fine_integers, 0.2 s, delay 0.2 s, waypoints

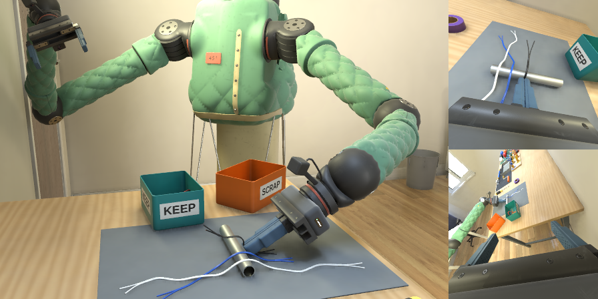R 769 -209 306, 52 65 -55, 58 -74 -33, 110. L 1036 377 15, 48 -70 -53, -83 -56 0, 0. Camera 1665 565 352, -91 -34 -25, -35 94 0
76854,-20861,30619,-22828,-5696,-10070,11000,103566,37683,1485,21349,-11279,11773,0

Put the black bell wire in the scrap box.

76894,-20822,30607,-22823,-5701,-10084,11000,103134,37493,6830,21410,-11214,11740,0
